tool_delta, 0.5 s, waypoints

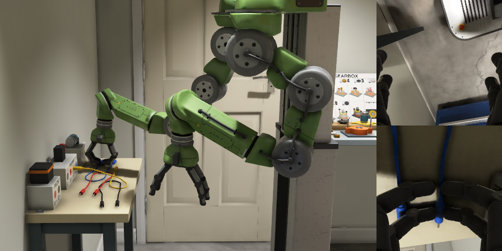R -335 548 1734, -12 99 0, -99 -12 -1, 6, tips 19 -12 131, 18 10 131, -18 12 131, -18 -11 132. L -22 473 1235, -4 100 9, 95 7 -32, 126, tips 18 74 147, 18 -74 147, -18 -74 147, -18 74 147. Base. Camera 550, 0 22 98, 100 -1 0

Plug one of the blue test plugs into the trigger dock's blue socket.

R500500500500500500494t500509500i500490500m500500499r500500499 L500500500500500500500 B501500500
